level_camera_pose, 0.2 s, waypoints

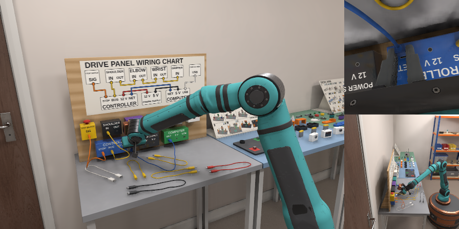R -234 458 1130, -31 67 68, -91 0 -41, 14. Camera 517, -1 24 97, 100 4 0
R442615533469567568409500459014

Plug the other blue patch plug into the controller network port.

R441615534469567568409500459000
